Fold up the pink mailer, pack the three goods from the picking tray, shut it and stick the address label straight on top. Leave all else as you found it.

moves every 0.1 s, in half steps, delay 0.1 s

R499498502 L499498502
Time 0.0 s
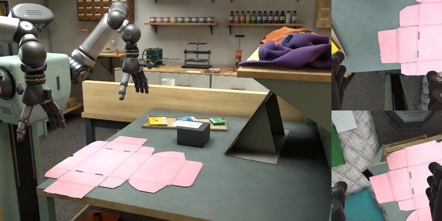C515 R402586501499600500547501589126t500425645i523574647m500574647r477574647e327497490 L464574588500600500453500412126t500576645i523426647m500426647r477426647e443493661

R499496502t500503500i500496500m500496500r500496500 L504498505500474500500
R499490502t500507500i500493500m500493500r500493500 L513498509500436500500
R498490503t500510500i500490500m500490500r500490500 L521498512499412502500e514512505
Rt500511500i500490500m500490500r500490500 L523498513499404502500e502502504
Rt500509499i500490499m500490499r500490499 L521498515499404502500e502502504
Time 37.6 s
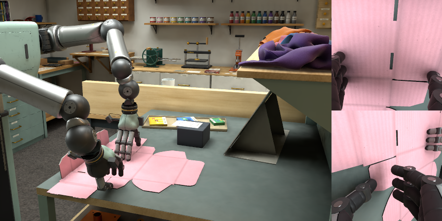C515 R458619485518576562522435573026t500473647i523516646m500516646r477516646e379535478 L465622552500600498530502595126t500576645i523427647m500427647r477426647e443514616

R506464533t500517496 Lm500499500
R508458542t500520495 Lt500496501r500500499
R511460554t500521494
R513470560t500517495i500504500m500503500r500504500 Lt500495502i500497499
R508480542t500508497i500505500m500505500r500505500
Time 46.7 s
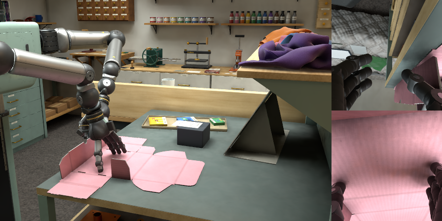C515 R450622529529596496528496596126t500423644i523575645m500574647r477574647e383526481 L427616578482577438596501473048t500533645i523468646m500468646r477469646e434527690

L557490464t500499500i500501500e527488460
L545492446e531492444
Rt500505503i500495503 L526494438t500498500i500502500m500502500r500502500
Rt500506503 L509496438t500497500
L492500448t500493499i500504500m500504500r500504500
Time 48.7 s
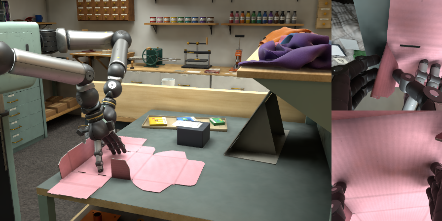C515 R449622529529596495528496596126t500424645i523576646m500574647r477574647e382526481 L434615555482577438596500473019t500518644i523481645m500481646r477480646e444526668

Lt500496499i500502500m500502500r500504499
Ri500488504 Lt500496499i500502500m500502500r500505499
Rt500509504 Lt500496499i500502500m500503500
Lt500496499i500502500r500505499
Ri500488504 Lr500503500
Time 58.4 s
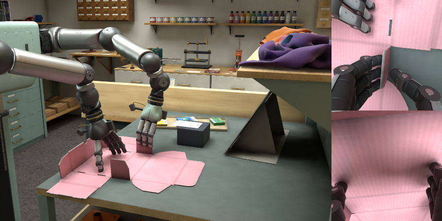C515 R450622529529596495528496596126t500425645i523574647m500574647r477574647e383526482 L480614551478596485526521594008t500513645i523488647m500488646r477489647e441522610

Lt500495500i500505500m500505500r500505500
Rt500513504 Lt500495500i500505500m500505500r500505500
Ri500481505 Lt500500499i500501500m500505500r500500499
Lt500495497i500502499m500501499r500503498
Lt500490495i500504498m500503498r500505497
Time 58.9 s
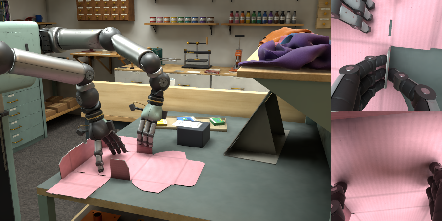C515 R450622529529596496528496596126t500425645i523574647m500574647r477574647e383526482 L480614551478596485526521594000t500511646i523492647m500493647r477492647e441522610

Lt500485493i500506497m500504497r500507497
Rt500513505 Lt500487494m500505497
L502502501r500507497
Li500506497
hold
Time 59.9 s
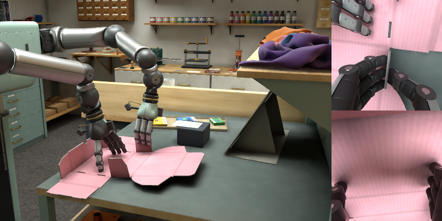C515 R450622529529596496528496596126t500425645i523574647m500574647r477574647e383526482 L477611552490598482527520594000t500508644i523493646m500492646r477492646e446518627

L448492513495496479500
L447500514495496479500
L448510515495494479500
L449518514495494479500r500510497
L451526515495496479500
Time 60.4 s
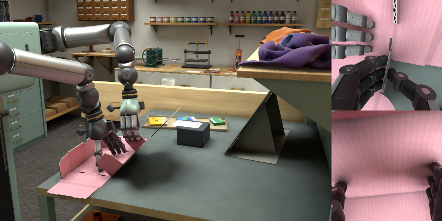C515 R450622529529596496527496596126t500425645i523574647m500574647r477574647e383526482 L465610555514596475527521594000t500508644i523494646m500492646r477491647e447516642

L457532514498496482500
L472534510510498492500m500507498r500512495
L488530504521500505500
Ri500481505 L496530502528500512500
L499532502528500512500t500491496i500507497
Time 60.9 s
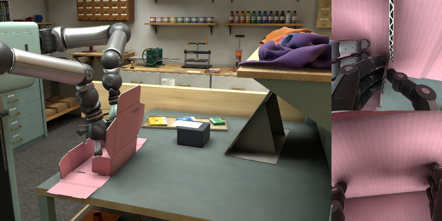C515 R449622529529595496527496596126t500425645i523574647m500574647r477574647e383527482 L459615556519597484527510596000t500507643i523492647m500491646r477491647e447517636

Rt500512505 L502532504519500508500
L504530505
L504532508t500490496i500507497m500507497r500508497
Rt500512504 L504536508
L503532507
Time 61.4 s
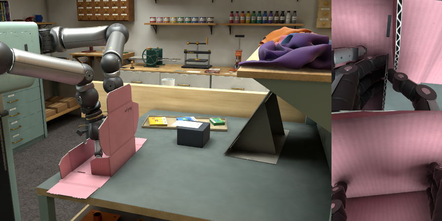C515 R450622529530595496527496596126t500424645i523574647m500574647r477574647e383527482 L459619556517598491527504596000t500507643i523492646m500492646r477492646e446519630

hold
hold
R496518495 L501526506
R496506492 L502532504503500499500
R495492489500498500500 L499528504502500494500e499504494
R495480489t500505501i500490503m500498500r500498500 L498524506499500484500
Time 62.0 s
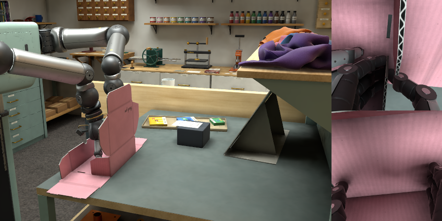C515 R449622528529596496527496596126t500430647i523569648m500574647r477574647e382526481 L459620556517598491527504596000t500507643i523492645m500492646r477492646e446519629

R494464491t500499498i500500498m500495500r500494500 L498524506498500482500
R493448495t500499497i500504496m500492500r500491500e493464493 L498522506498500479500
R490444493t500503497i500500496m500490499r500490499e490458490 L497522508498500479500
R488448489t500507498i500495498m500489500r500490499e488466489 L500522507498502479500
R487450484t500508499i500492499m500489500r500490499 L500522507
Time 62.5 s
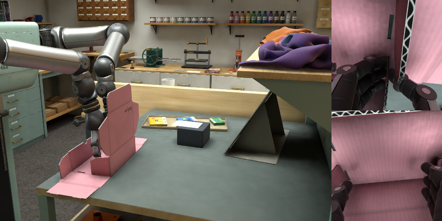C515 R447610525529595496527496596111t500435646i523561647m500564647r477563647e378518477 L459620556532594487527504596000t500509644i523494643m500493646r477493646e446518630

R486452478t500508499i500491500m500489500r500490500
R484460470506500502500t500507500i500489500m500489500r500489500
R482466463512498503500t500506500i500489500m500489500r500489500
R478478451521496505500t500507500i500488500m500489500r500488500
R476490443528496505500t500508500i500488500m500488500r500488500
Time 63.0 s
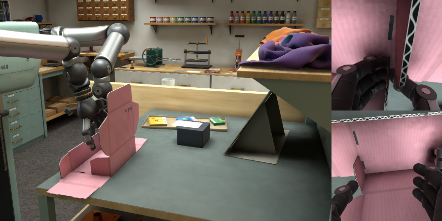C515 R442599518528596502526490596085t500445645i523547647m500548647r477547646e367514467 L459620556535593486528504596000t500509645i523494643m500493646r477493646e446518630

R474494436534496507500t500509500i500488500m500488500r500488500
R475494437534496507500t500509500i500488500m500488500r500488500
R476494440534496507500t500509500i500488500m500488500r500488500
R476496440534496507500t500509500i500488500m500488500r500488500e446512473 L502522508501500496500
R480502440529496503500t500510500i500493500m500489500r500489500
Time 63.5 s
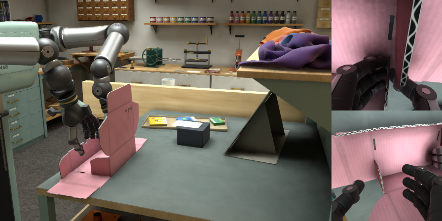C515 R435597501522592533524462589057t500456645i523530647m500530647r477530647e348520455 L459620556535593486527504596000t500509645i523494643m500493646r477494646e446518630

R487508445523496501500t500511500i500495500m500495500r500495500
R489516446522496500500t500512500i500496500m500496500r500496500
R489516446523496501500t500512500
R489514446523496501500t500503499i500499500r500499500
R490514447522496500500t500505498i500497499m500497499r500497499
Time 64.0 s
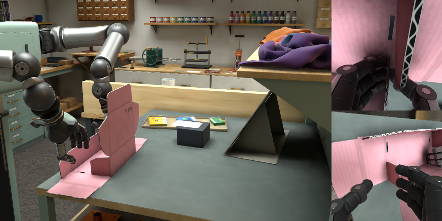C515 R431600486519582554521443579033t500471646i523522647m500522647r477522647e343524453 L459620556535593486527504596000t500509645i523494643m500493646r477493646e446518630

R490518447517496500500t500503500i500499500m500499500r500499500
R491522450513498502500t500505500
R490528454509498501500i500501500m500501500r500501500
R492534463t500503500i500499500m500499500r500499500
R495526479t500507498i500496499m500496499r500496499
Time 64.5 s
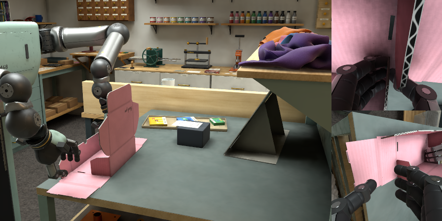C515 R428605473518574565519433571028t500475645i523521646m500521647r477521646e347526454 L459620556535593486527504596000t500509645i523494643m500493646r477493646e446518630

R497516493t500501500i500501500m500501500r500501500
R500510500i500501500
R500510500
R500512500m500501500
R500512500
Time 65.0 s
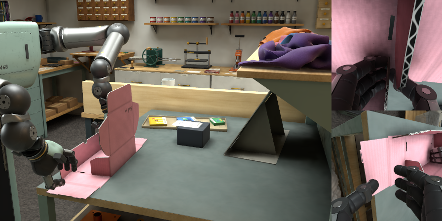C515 R427610469518574565519433571026t500477645i523521646m500521646r477521646e349528455 L459620556535592486527504596000t500509645i523494643m500493646r477493646e446518630

R500510500
R502510501
R502510501
R500510500
R500510500
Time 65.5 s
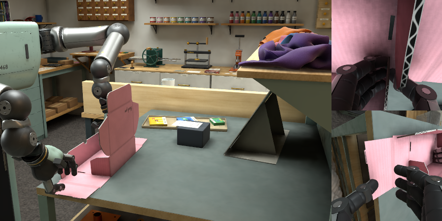C515 R427613469517574565519433571026t500477645i523521646m500521646r477521646e350530456 L459620556535593486527504596000t500509645i523494643m500493646r477493646e446518630

R500510500
R500510500
R499510502
R499510502
R500510500
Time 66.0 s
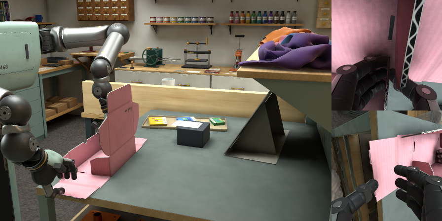C515 R426616469517574565519433572026t500477645i523521646m500521646r477521646e351531456 L459620556535593486527504596000t500509645i523494643m500493646r477493646e446518630

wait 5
R501498503
hold
hold
hold
R471486517494480481500t500496500i500505500m500504500r500504500
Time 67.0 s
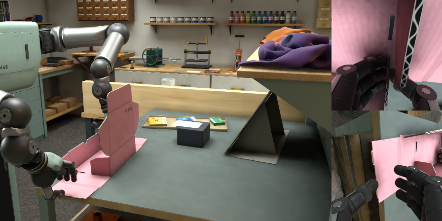C515 R426617468517574565519433572026t500477645i523521646m500521646r477521646e351531456 L459620556535592486527504596000t500509645i523494643m500493646r477493646e446518630

R442474531489458463500t500498500i500503500m500502500r500502500
R428472538487450455500t500495500i500506500m500505500r500505500e404470466
R432480543487448455500t500493500i500507500m500507500r500507500e418476475
R437490546488450458500t500492500i500508500m500508500r500508500
R439500546487450459500
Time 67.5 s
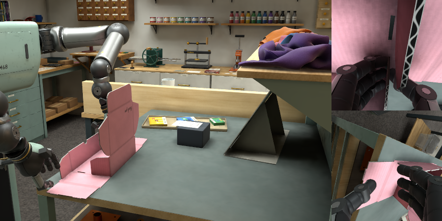C515 R411612477518575564468443575038t500472645i523528646m500527646r477528646e327526448 L459620556535592486527504596000t500509645i523494642m500493646r477493646e446518630

R439506546486448457500
R440508549486448457500
R452508549487450459500
R464510553487450459500
R477516555486448457500
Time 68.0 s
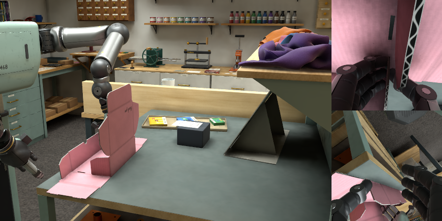C515 R396614490518576563419475553047t500467645i523532646m500532646r477532646e313526447 L459620556535592486527504596000t500509645i523494642m500493646r477494646e446518630

R487518554486452461500
R504516551491468474500
R516512547498486489500
R514506529499496497500
hold
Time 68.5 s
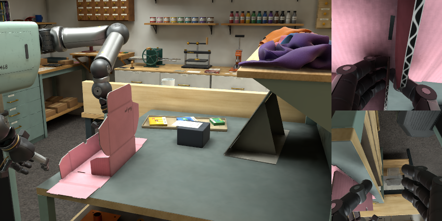C515 R396618503517576562404500527047t500467645i523532646m500532646r477532646e316528447 L459620556535592486527504596000t500509645i523494642m500493646r477494646e446518630

hold
hold
hold
R525508505495512487500e489502502
R547516506493522475500e483510500
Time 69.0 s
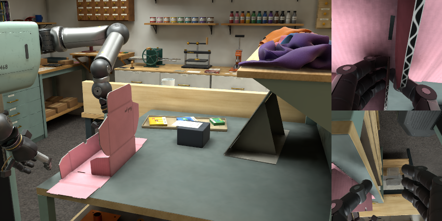C515 R397618503519577561404502528047t500467645i523532646m500532646r477532646e315528447 L459620556535592486527504596000t500509645i523494642m500493646r477494646e446518630

R553510493497516483500e507508500
R555500480499502497500
R560490483502490511500
R563484497505486518500
R559480516504488515500
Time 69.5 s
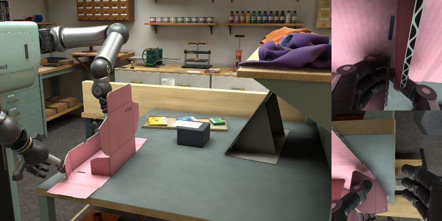C515 R411619500525576560405506531047t500467645i523532646m500532646r477532646e329528449 L459620556535592486527504596000t500509645i523494642m500493646r477494646e446518630

R551482528502492508500
R530490523499496504500
Rt500498500
hold
hold
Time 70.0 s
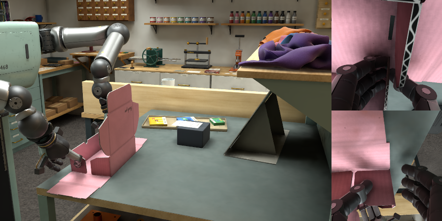C515 R420616504517577562404500527047t500467645i523532646m500532646r477532646e338527451 L459620556535592486527504596000t500509645i523494643m500493646r477494646e446518630

hold
R509498523t500501500i500499500m500499500r500499500
R513496541500502500500
R514498543t500506499i500497500m500497500r500497500
R511502537t500509498i500495499m500495499r500495499
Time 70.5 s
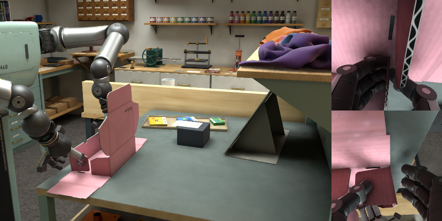C515 R421616509518577562404500528046t500468645i523532646m500531646r477531646e341527452 L459620556535592486527504596000t500509645i523494643m500493646r477493646e446518630

R506502533t500513497i500493499m500493499r500493499
R502502528i500494499m500494499r500494499
R500502524t500505500i500497500m500497500r500497500e509498504
R497504522t500500501
R496504519i500499501m500499501r500499501
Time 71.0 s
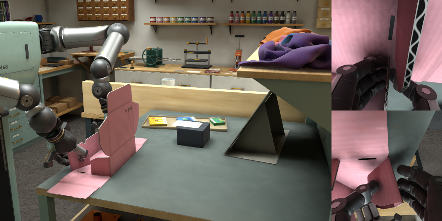C515 R422616516518577562404500528028t500479642i523525645m500524646r477525646e343528453 L459620556535592486527504596000t500509645i523494642m500493646r477494646e446518630

R495504514t500500501i500498500m500498500r500498500
R499500509i500498500r500498500
R501498506i500498500m500498500r500498500
R503496507t500502500i500498500m500498500r500498500
R504496505
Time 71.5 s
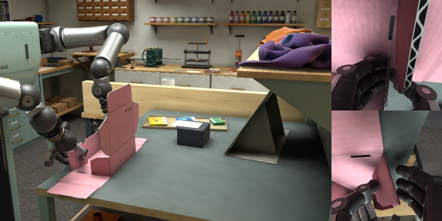C515 R422617519518577562404500528026t500478643i523523646m500522646r477523646e343528453 L459620556535592486527504596000t500509645i523494642m500493646r477494646e446518630

Rt500502500i500498500m500498500r500498500
Rt500502500
Rt500503500i500498500m500498500r500498500
Rt500504500i500498500m500498500r500497500
Ri500498500m500498500
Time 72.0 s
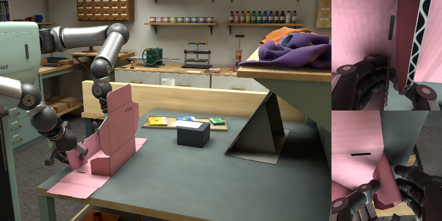C515 R422616519518577562404500528022t500480644i523520646m500520646r477521646e344528453 L459620556535592486527504596000t500509645i523494642m500493646r477494646e446518630

Rt500504499i500498500m500498500r500496499
Ri500498500m500497500r500495499
Rt500504499i500498500
Ri500498500
Ri500498500m500498500
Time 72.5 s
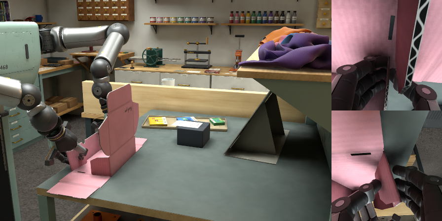C515 R422616519518577562404500527016t500483643i523518646m500517646r477519646e344528453 L459620556535592486527504596000t500509645i523494642m500493646r477493646e446518630

Rt500503499r500496499
Rt500504499i500498499m500498499
Rr500496499
Rt500504499m500498499
Rt500504499i500498500m500498500r500496499
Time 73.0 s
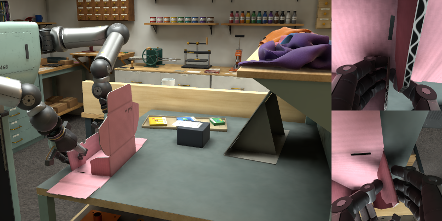C515 R422616519518577562404500527012t500486643i523515645m500515645r477517646e344528453 L459620556535592486527504596000t500509645i523494642m500493646r477493646e446518630

Rt500505498i500498500m500497499r500495499
Ri500498500
Rt500505499i500497500m500496499r500495499
Rt500504499
hold
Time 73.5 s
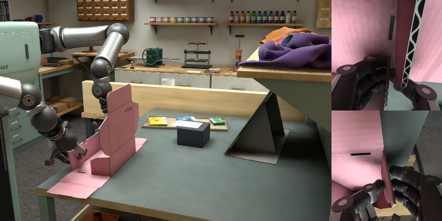C515 R422616519518577562404500527006t500489642i523512645m500513645r477514645e344528453 L459620556535592486527504596000t500509645i523494642m500493646r477493646e446518630

R504500501t500501500i500501500m500499500r500499500
R509500501t500499500m500501500r500501500
R512500501i500502500
R513500499t500498500i500502500m500502500r500502500
R509484494t500498500i500502500r500502500
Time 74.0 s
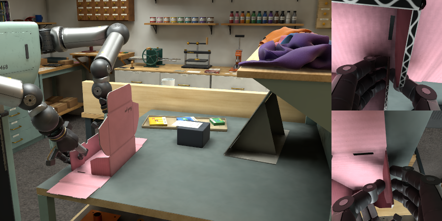C515 R424616519518577562404500527008t500488642i523514645m500514645r477515646e345528453 L459620556535592486527504596000t500509645i523494642m500493646r477494646e446518630

R505462486t500497500i500502500m500502500r500503500
R505448475501504503500t500492500i500505500m500506500r500506500
R505446465500512510500t500488501i500507500m500508500r500507500
R509448448502526521500t500487502i500508500m500508500r500505501
R513450431505540535500t500495502i500504501m500503501r500500501
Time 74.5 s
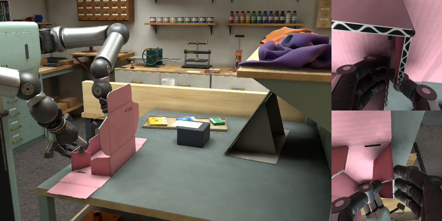C515 R425606512518577561406495534025t500479643i523522646m500522646r477521646e341523452 L459620556535592486527504596000t500509645i523494643m500493646r477494646e446518630

R510466429508548542500t500500501i500499500m500498500
R503488436512550542500i500497500m500497500r500498500
R496500442516550540500m500497500e495502497
R492504444516550540500i500498500
R494504445516552540500
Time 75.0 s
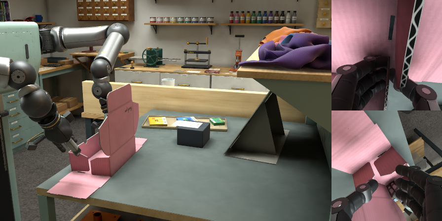C515 R426600493517577562438459567027t500477645i523522646m500522646r477521646e340522452 L459620556535592486527504596000t500509645i523494642m500493646r477494646e446518630

R494506445516552540500
R497510444516550540500
R501518442515548542500r500501500
R507528444513548541500
R513540446512546540500
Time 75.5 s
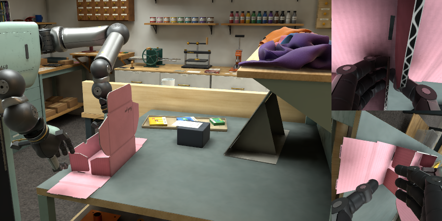C515 R425604477518574565495435576026t500477645i523521646m500521646r477521646e342526452 L459620556535592486527504596000t500509645i523494642m500493646r477494646e446518630

R511554456507532529500
R502568472501514513500
R498554489
R499522497
hold
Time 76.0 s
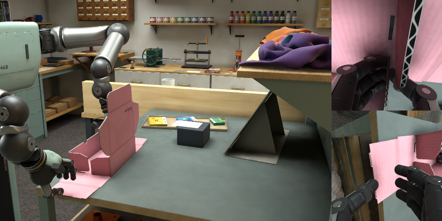C515 R425617469518574565520433571026t500477645i523521646m500521646r477522646e349532455 L459620556535592486527504596000t500509645i523494642m500493646r477494646e446518630

hold
R501518506500500500500
R503536509
R503538517
R506524523
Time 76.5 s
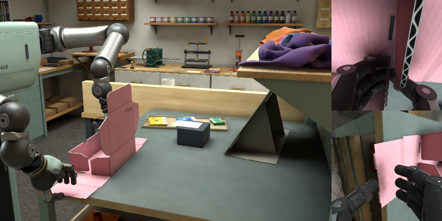C515 R426622470518574565520433571026t500477645i523521646m500521646r477522646e350535456 L459620556535592486527504596000t500509645i523494642m500493646r477494646e446518630

R506512526
R507500525t500501500i500499500m500499500r500499500
R504496515t500504500i500496500m500496500r500495500
R501496506
R498498499t500504500i500496500m500496500r500495500
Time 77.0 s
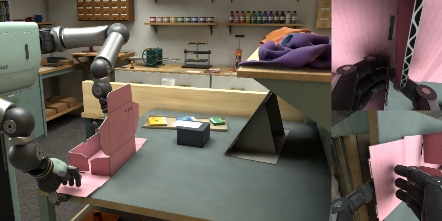C515 R427624475518574564520433572023t500479645i523520646m500519646r477519647e349536456 L459620556535592486527504596000t500509645i523494642m500493646r477494646e446518630

R499496497t500504500i500496500m500496500r500495500
Rt500504500i500496500m500496500r500495500
R500496500t500504500i500496500m500496500r500495500
R498496499t500504500i500496500m500496500r500495500
Rt500499500i500496500m500496500r500495500
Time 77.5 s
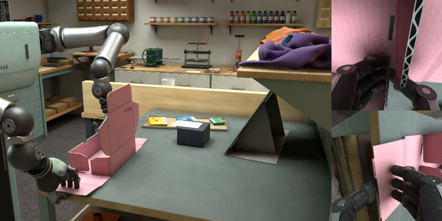C515 R427623474518574564520433571013t500483645i523514646m500514646r477513647e349536456 L459620556535592486527504596000t500509645i523494642m500493646r477494646e446518630

R500498500i500496500m500496500r500499500
R501496503i500495500m500495500
R502484508i500495500m500495500
R505468518497500501500i500495500m500495500
R507456529488500504500i500495500m500495500r500501500
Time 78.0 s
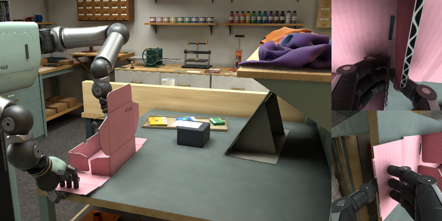C515 R427621474518574564520433572009t500481645i523508647m500508647r477511647e348534455 L459620556535592486527504596000t500509645i523494642m500493646r477494646e446518630

R510448538475500507500t500510497i500496498m500496498r500495498e495458494
R513440545463500511500t500519492i500493496m500493496r500489496
R514434551455500513500t500526487i500490494m500490494r500486494
R514438558454500514500t500521489
R516446565454500514500t500520490i500488494m500488494r500491496e563436536
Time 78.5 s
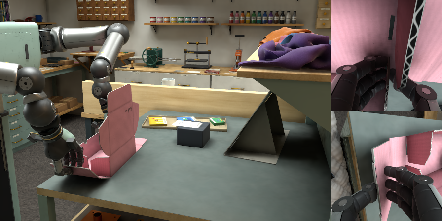C515 R430606484512591540525459588000t500488643i523504645m500504645r477504644e351521456 L459620556535592486527504596000t500509645i523494642m500493646r477494646e446518630

R519454571455498513500e576424552
R520462577458498512500e585418570
R521474580466500511500e584424582
R518486576473500508500t500514493i500491496m500491496r500494497e575436585
R512492550484500506500t500505498i500497499m500497499r500498499e547464559
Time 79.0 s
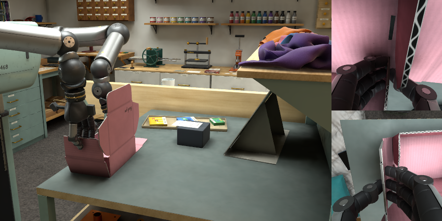C515 R435596502502600505527495596000t500489642i523504645m500504645r477504644e371501474 L459620556535592486527504596000t500509645i523494642m500493646r477493646e446518630

R504496519t500499500i500501500m500501500r500500499e519492522
R501496503t500499500r500501500e504498505
R501494503t500499500e501494503
R502478508t500499500i500501500m500501500r500501500e499480509
R502462511t500498500i500503500m500503500r500503500e497464515
